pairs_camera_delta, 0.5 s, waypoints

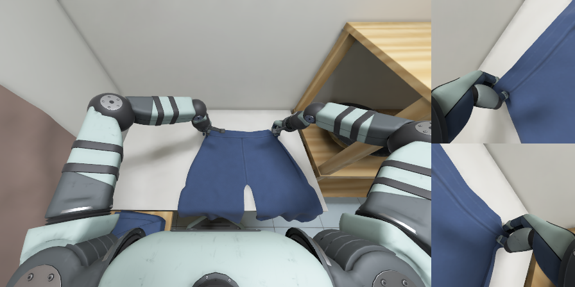R 304 -43 736, 2 66 75, -5 -75 66, 0, tips 15 42 101, 20 53 107, 5 50 106, -10 43 103. L -38 -43 732, 0 66 75, -6 75 -66, 0, tips 14 -44 99, 20 -51 105, 5 -48 105, -10 -43 102. Base. Head 0 57. Camera 627, 0 -54 -84

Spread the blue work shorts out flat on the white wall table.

R: position x=+1 y=-31 z=+22 rotation rx=+3.2 ry=+0.5 rz=+0.9 thumb thumb_x=+4 thumb_y=+29 thumb_z=-21 index index_x=-3 index_y=-28 index_z=-15 middle middle_x=-1 middle_y=-14 middle_z=-7 ring ring_x=+0 ring_y=+0 ring_z=+0 | L: position x=+1 y=-31 z=+21 rotation rx=+3.1 ry=-0.6 rz=-0.6 thumb thumb_x=+4 thumb_y=-25 thumb_z=-18 index index_x=-4 index_y=+26 index_z=-13 middle middle_x=-2 middle_y=+12 middle_z=-7 | base forward=+0 left=+0 turn_left=+0.0 | head pan=+0.2 tilt=+0.0
